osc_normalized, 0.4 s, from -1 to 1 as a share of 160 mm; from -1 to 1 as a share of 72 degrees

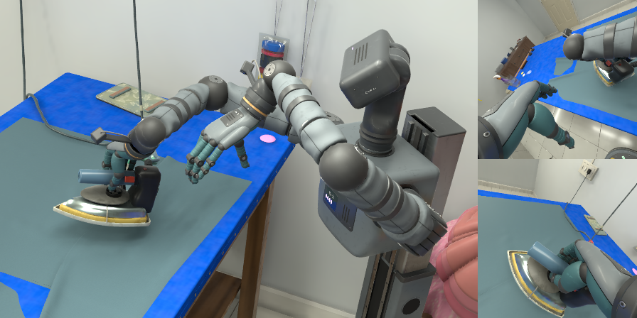R 533 -300 135, 21 -2 -98, -2 -100 1, 7, tips 16 34 123, 22 59 125, 5 55 123, -13 56 121, -29 63 109. L 376 -76 289, 0 0 -100, -100 0 0, 96, tips 15 12 123, 21 -106 124, 4 -106 125, -13 -107 122, -28 -104 102. Camera 894 1024 1067, -39 -76 -53, -91 40 9

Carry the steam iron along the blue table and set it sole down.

[-0.390, -0.323, 0.041, -0.004, 0.000, 0.063, 1.00, 0.000, 0.000, 0.000, 0.000, 0.000, 0.000, 0.000, 0.000, 0.000, 0.000, 0.000, 0.000, 0.000, 0.000, 0.000, -0.002, -0.001, 0.001, 0.000, 0.000, 0.000, -1.00, 0.000, 0.000, 0.000, 0.000, 0.000, 0.000, 0.000, 0.000, 0.000, 0.000, 0.000, 0.000, 0.000, 0.000, 0.000]
